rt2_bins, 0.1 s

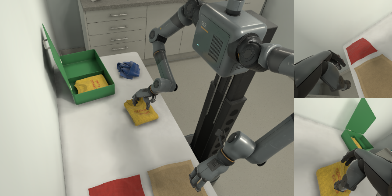R 399 -128 132, 0 0 -100, 64 -77 0, 63, tips 16 7 124, 27 86 125, 6 87 125, -16 87 121. L 377 441 271, -1 0 -100, -100 -9 1, 46, tips 17 -15 124, 26 -78 125, 6 -78 125, -15 -78 121. Base. Camera 768 720 1106, -31 -64 -70, -92 38 5

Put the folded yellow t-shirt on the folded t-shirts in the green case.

0 127 130 127 127 128 120 102 129 132 128 128 126 128 128 127 128 128 128 128 128 128 128 128 128 128 132 128 128 128 128 128 128 128 128 128 128 128 128 128 128 128
